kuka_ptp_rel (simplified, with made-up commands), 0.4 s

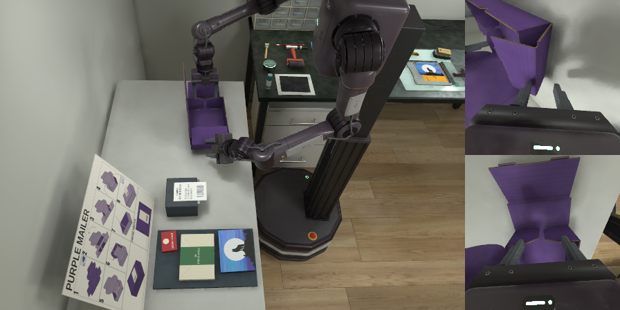R joints 48 24 -63 60 -73 -27 11, 511 -131 80, -3 15 -99, -99 -17 0, 78. L joints -13 -8 20 90 -48 -32 43, 469 154 72, 62 -47 -63, -13 73 -67, 45. Torso joints 920. Base. Camera 394 1023 1157, -1 -61 -79, -100 -5 5

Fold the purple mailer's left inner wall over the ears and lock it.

R: GRIP(78.5)
L: PTP_REL {A1 -0.10, A2 -1.26, A3 -1.08, A4 0.86, A5 0.75, A6 -0.55, A7 0.26}
L: GRIP(45.3)
